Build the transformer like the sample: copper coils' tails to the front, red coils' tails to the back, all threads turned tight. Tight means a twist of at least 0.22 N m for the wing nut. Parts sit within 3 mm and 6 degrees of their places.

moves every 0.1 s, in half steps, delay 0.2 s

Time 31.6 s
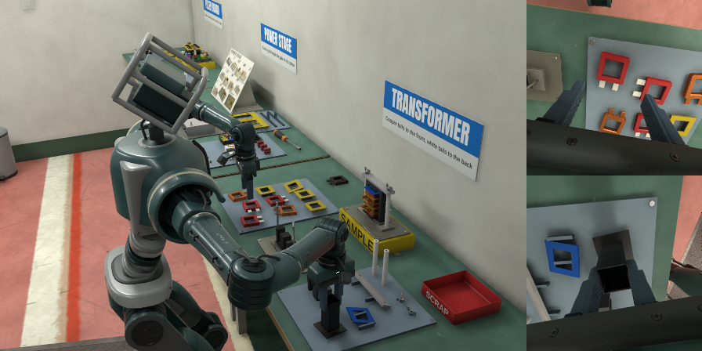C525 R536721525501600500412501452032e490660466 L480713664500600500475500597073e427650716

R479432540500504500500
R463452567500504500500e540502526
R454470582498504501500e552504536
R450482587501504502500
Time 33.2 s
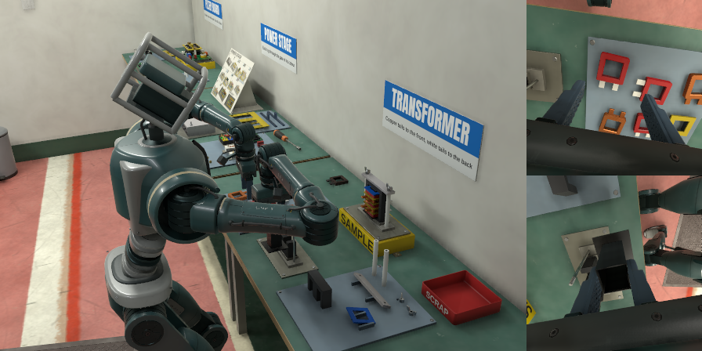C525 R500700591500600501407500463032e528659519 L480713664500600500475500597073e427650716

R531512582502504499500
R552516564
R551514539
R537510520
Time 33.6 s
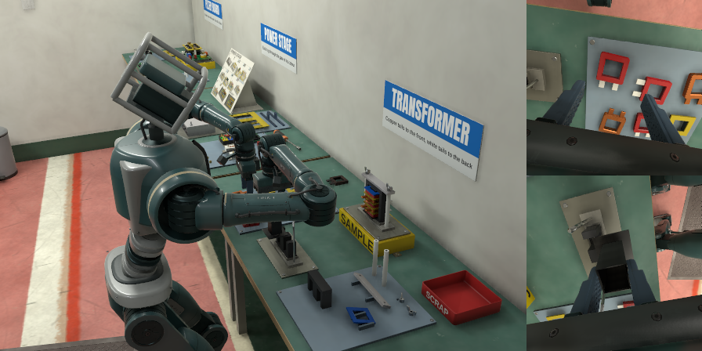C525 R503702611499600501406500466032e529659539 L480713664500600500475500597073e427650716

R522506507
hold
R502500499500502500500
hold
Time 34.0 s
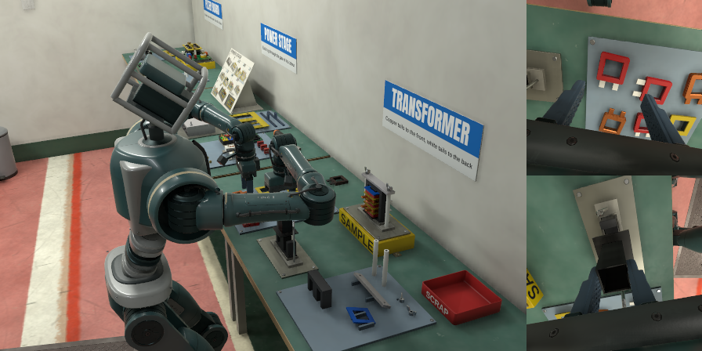C525 R510704615500600501406500466032e528659542 L480713664500600500475500597073e427650716

hold
R500506500500498500500
R498514501
R498516501
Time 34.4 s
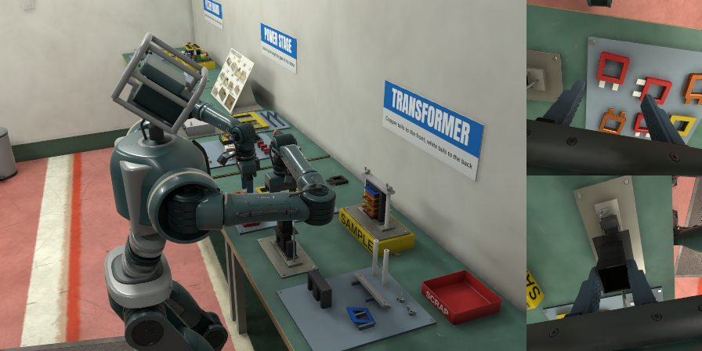C525 R510704615500600501406500466032e528659542 L480713664500600500475500597073e427650716

R500518500
R502526499
R500536500
R500542500
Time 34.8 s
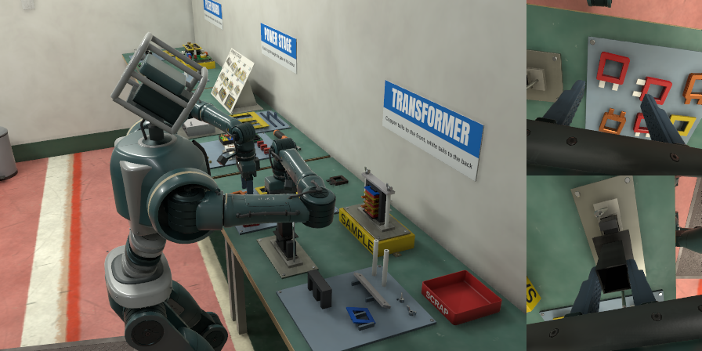C525 R510708615500600501406500466032e528661542 L480713664500600500475500597073e427650716

R500538500
R500530500
R500520500500500500510
hold
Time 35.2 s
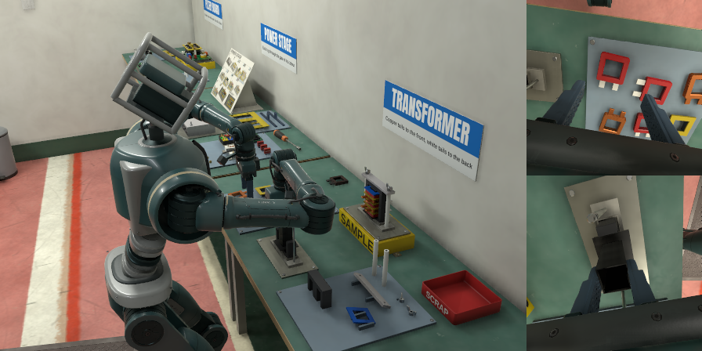C525 R510717615499600501406500466032e528666541 L480713664500600500475500597073e427650716

R500502500
hold
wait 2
L511514502
L526532505
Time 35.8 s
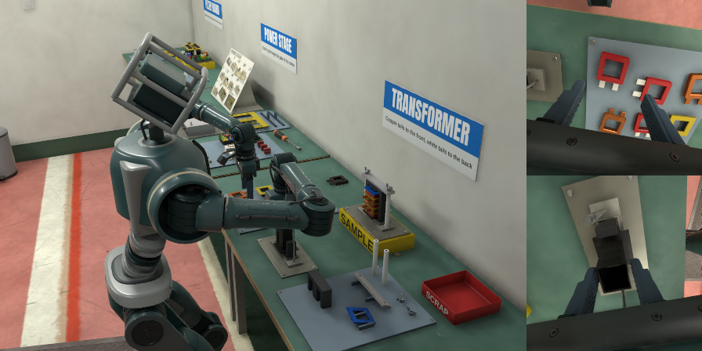C525 R510718615499600501406500466042e528667541 L480713664500600500475500597073e427650716

L530554506499500503500
L530568506
L519560504
L507542502
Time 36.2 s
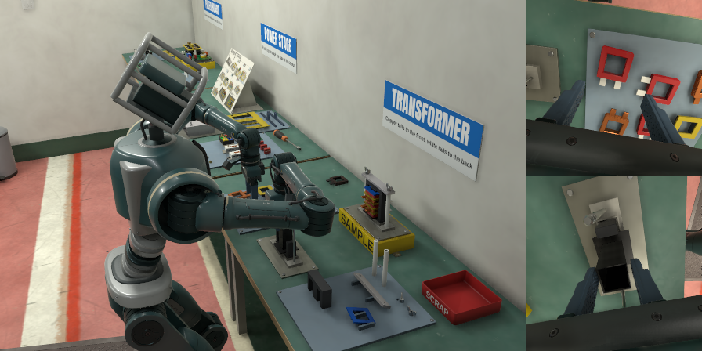C525 R510718615499600501406500466042e528667541 L484720665499600500475500597073e431653716

L502520499
L500506500
hold
hold
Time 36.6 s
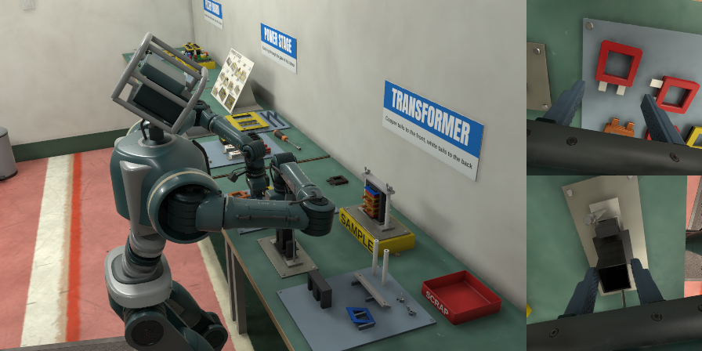C525 R510718615499600501406500466042e528667541 L487730665499600500475500597073e434657715

R500482500 L500512500
R500458500500498500500 L499526498500502500500
R502434495500490500500 L499534498
R508424486500480500505 L500538500
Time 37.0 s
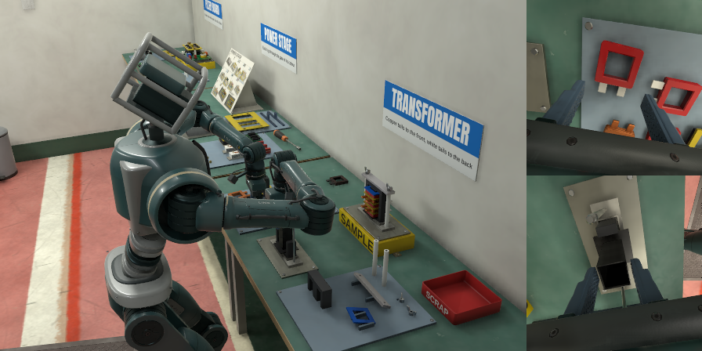C525 R510716615499600501406500465042e528666541 L487732665499600500475500597073e434657715

R522452455500468500500 L500532500
R538488426500458500508 L500524500500500500473e506506498
R545512410500456500500 L502512499e506500498
R545522408500458500504 L500504500e502498499
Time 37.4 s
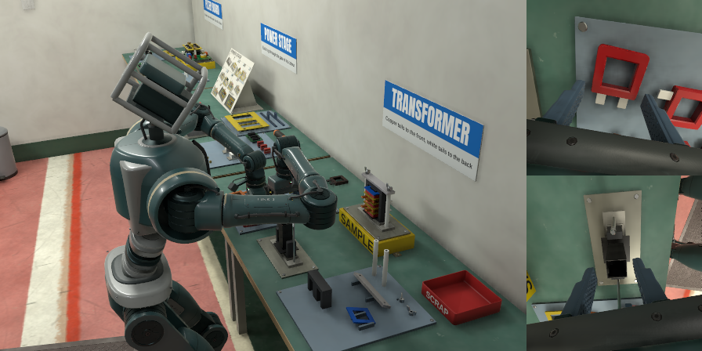C525 R513704608500600501415501448051e529659537 L487740665499600500476500597073e436661714

R543524411498458501500
R544524413498458501504
R546524412500458500500
R545524410499458498504
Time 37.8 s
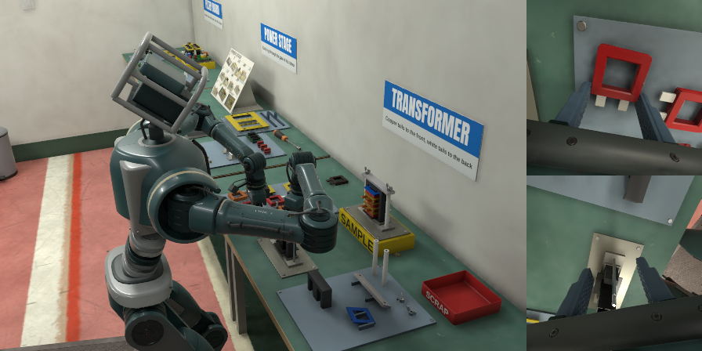C525 R523708588500600501436501423059e526661515 L487741665499600500475500597058e436660714

R545524410499458498500
R545524410500458500504
R545524410498458501500
R544522413498458501504
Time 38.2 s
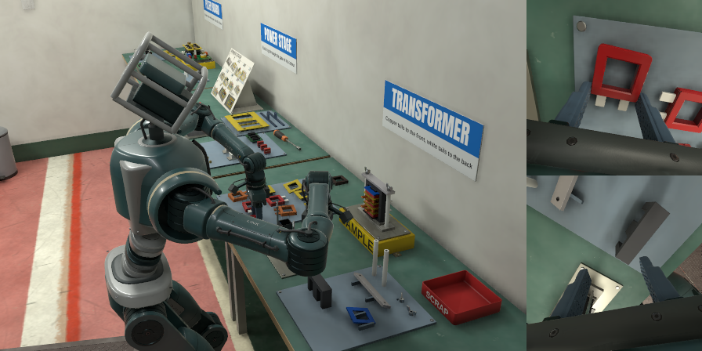C525 R533713568500600501464501407067e519662495 L487741665499600500476500597058e436660714

R543522411500458500500
R544524413500460500504
R542528418499460498500
R537532428499464498500
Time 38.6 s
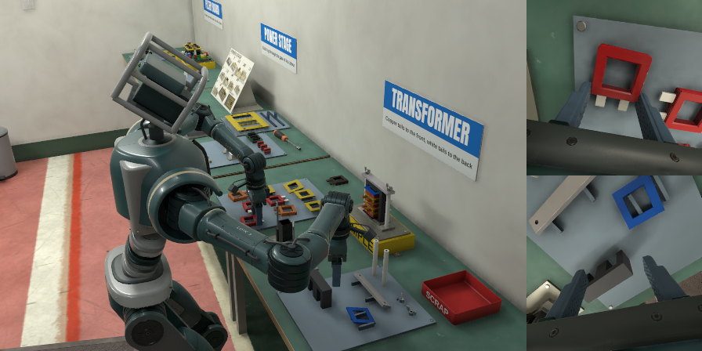C525 R543719547500600501494501400075e509662482 L487741665499600500475500597058e436660714

R523532453500474500500
R512530476500486500500
R505518492497494499500
hold
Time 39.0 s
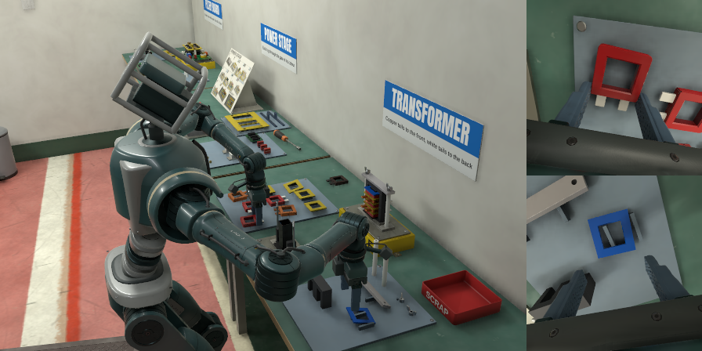C525 R549726534500600501518501402076e503662475 L487741665499600500475500597058e436660714

R498500501500500500500
R500500500
L500496500
L500480500
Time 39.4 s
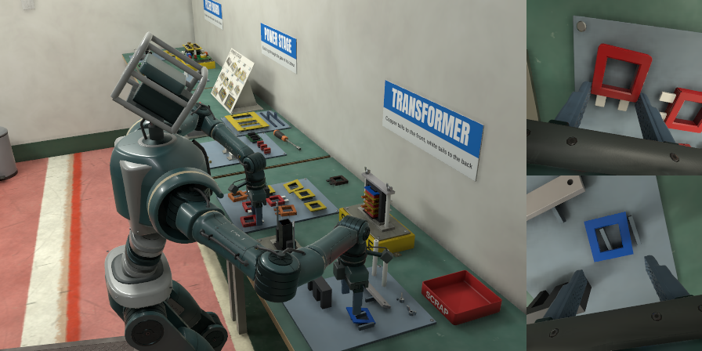C525 R550727534500600501519501402076e503663475 L487741665499600500475500597058e436660714

L502460495
L508446469500498500500
L511440438500496500500
L516442417500496500500
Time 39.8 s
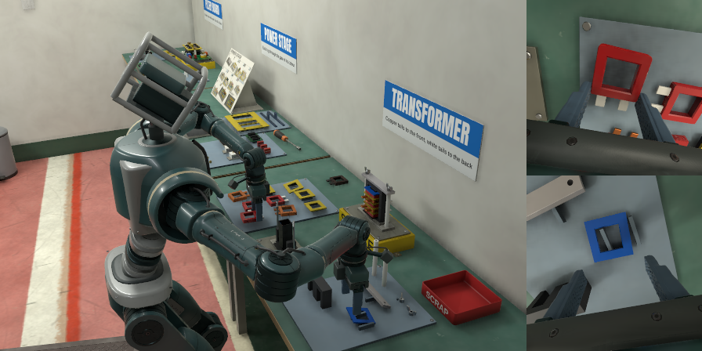C525 R550727534500600501519501402076e503663475 L487735664499600500475500597058e436659714

Re500500500 L517448410500496500500e576476465
L518450406500494500500
L518452406
L520454405500496500500
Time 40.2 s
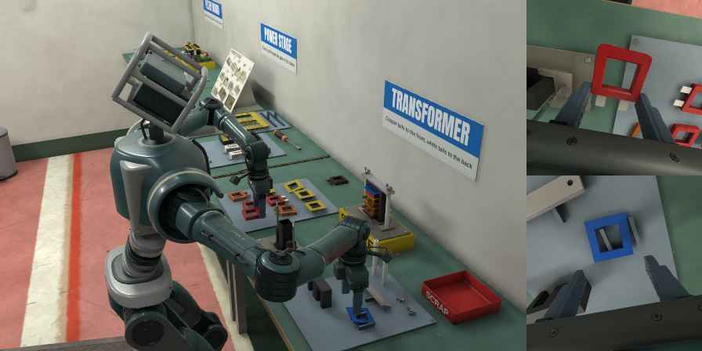C525 R550727534500600501519501402076e503663475 L490722645500600500472500596058e449654709

L527454408500494500500
L543458415498494501500
L560464426498496501500e559478431
L576480452499496498500
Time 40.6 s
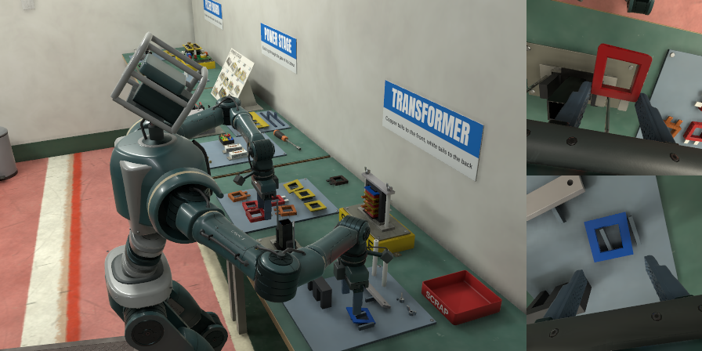C525 R550727534500600501519501402076e503663475 L496712625499600500468499595058e466650695

L585496481
L569504502
L547508510
L523506510500500500500
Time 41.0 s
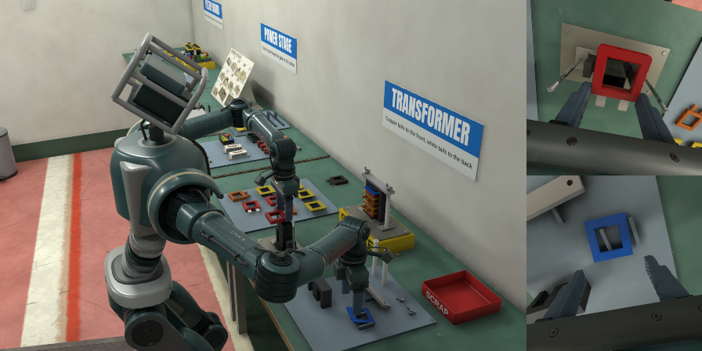C525 R550727534500600501519501402076e503663475 L512709616499600500466500594058e477647682

hold
hold
hold
L500500500
hold
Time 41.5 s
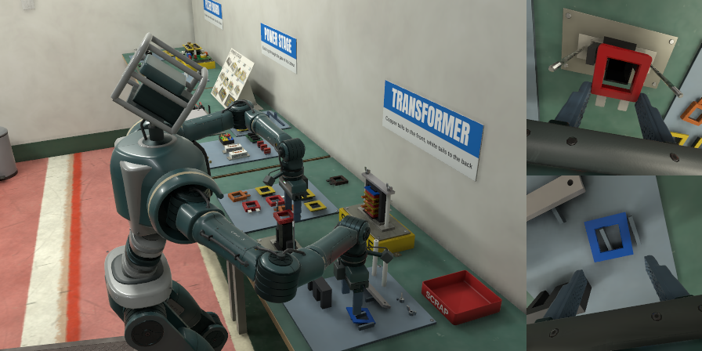C525 R550727534500600501519501402076e503663475 L516710617499600500466500594058e478648681

L502508499
L503516501
L501518502
L500518500
L500530500
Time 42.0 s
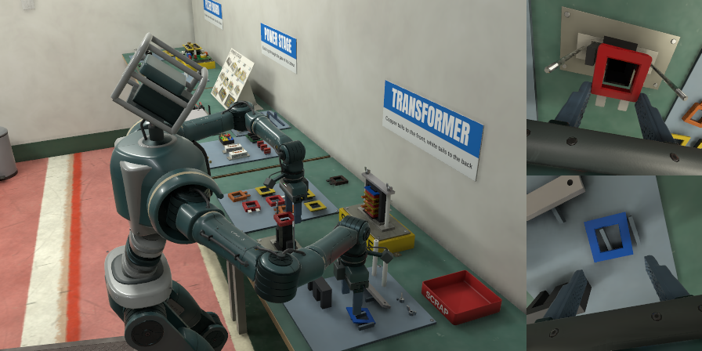C525 R550727534500600501519501402076e503663475 L517712617499600500466500594058e478649680

L500544500
L500558500
L500564500
L499560498
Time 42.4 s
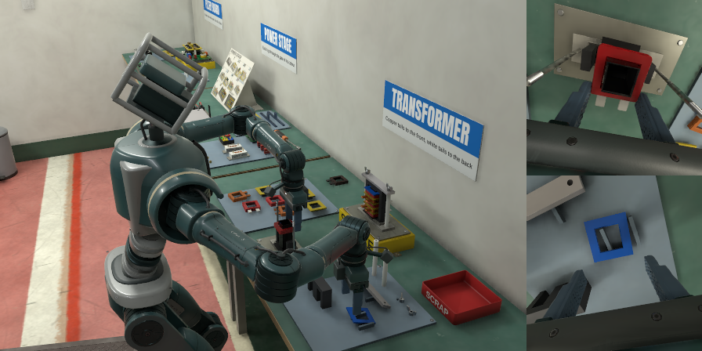C525 R550727534500600501519501402076e503663475 L517720617499600500466500594058e478653680

L499550498
L500536500
L500522500500498500510
hold
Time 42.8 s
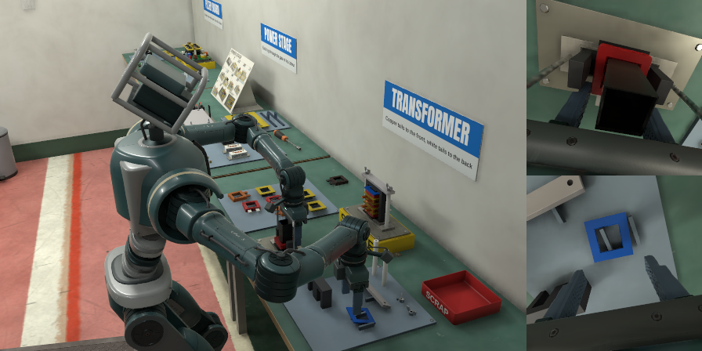C525 R550727534500600501519501402076e503663475 L517733617499600500466500594058e479660679

hold
L501500502
hold
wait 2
L500478500
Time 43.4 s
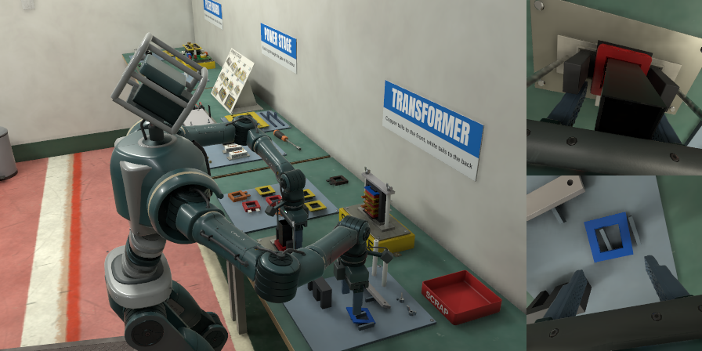C525 R550727534500600501519501402076e503663475 L517735617499600500465500594068e479662679

L500456500
L500434500
L499420498
L500412500498498501500
